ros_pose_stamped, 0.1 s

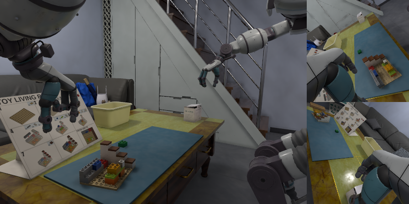R 543 -458 276, 0 0 -100, 70 71 0, 50, tips 22 23 153, 30 93 155, 6 93 154. L 630 553 222, 0 0 -100, -31 95 0, 53, tips 22 -8 153, 21 -107 154, 9 -55 93. Camera 105 865 369, 55 -82 -16, -83 -56 1
right_pose: {position: {x: 0.5426, y: -0.4583, z: 0.2763}, orientation: {x: 0.380, y: 0.925, z: 0.001, w: 0.001}}
right_gripper: {position: 0.0499}
right_thumb: {thumb_x: 0.0217, thumb_y: 0.0227, thumb_z: 0.1531}
right_index: {index_x: 0.0298, index_y: 0.0930, index_z: 0.1548}
right_middle: {middle_x: 0.0059, middle_y: 0.0930, middle_z: 0.1544}
left_pose: {position: {x: 0.6302, y: 0.5529, z: 0.2219}, orientation: {x: -0.154, y: 0.988, z: 0.001, w: 0.001}}
left_gripper: {position: 0.0527}
left_thumb: {thumb_x: 0.0215, thumb_y: -0.0080, thumb_z: 0.1532}
left_index: {index_x: 0.0215, index_y: -0.1075, index_z: 0.1542}
left_middle: {middle_x: 0.0087, middle_y: -0.0547, middle_z: 0.0931}

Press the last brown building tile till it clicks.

finished: true
